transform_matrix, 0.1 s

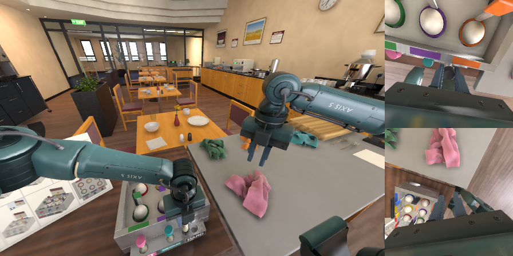R 322 -305 314, -1 0 -100, -84 -54 1, 22. L 322 -78 127, 0 1 -100, -1 -100 -1, 24. Base. Camera 115 -30 583, 82 -29 -49, -33 -94 0
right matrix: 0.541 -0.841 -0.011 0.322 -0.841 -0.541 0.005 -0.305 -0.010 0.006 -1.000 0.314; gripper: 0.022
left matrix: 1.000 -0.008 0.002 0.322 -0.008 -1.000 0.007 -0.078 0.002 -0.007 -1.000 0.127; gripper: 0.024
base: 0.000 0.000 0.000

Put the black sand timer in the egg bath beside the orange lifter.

right matrix: 0.541 -0.841 -0.011 0.322 -0.841 -0.541 0.005 -0.305 -0.010 0.007 -1.000 0.314
left matrix: 1.000 -0.008 0.011 0.322 -0.008 -1.000 0.004 -0.092 0.011 -0.005 -1.000 0.127; gripper: 0.016
